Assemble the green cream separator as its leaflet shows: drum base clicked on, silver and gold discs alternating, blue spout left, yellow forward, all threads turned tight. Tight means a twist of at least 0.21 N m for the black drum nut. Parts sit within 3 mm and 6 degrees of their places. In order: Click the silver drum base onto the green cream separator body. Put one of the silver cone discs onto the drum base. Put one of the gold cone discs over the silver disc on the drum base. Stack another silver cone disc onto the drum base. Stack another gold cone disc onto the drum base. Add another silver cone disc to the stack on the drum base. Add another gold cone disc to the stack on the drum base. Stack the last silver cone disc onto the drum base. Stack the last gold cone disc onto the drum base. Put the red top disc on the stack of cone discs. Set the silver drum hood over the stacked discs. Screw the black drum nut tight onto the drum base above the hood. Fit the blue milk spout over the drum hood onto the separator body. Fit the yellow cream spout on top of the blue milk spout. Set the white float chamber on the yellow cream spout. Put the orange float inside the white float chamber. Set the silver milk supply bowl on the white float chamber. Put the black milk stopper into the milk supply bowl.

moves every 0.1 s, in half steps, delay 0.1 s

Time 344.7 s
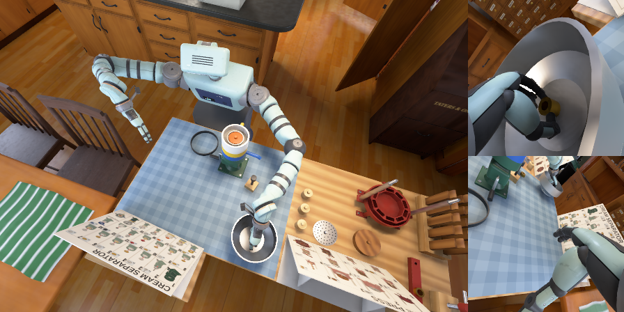C562 R407693382500600500557500418080t513470590i518608591m503609593e355670460 L527732276500600501517499599010t512478592i515446593m505463554e571688362

L490418562500520500500
L487418570500522500500
L485418573500522500500
L485418573502522501500
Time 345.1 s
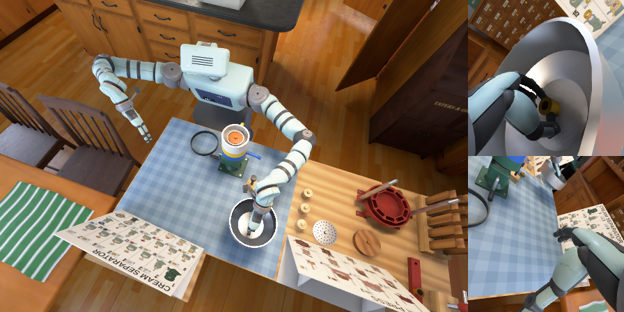C562 R407693382500600500557500418080t513470590i518608591m503609593e355670460 L524716289500600499531500595011t513478592i516446593m505462553e579680367

L485420573502522501500
L485418573500522500500
L487418574501522498500
L485418573503524499500
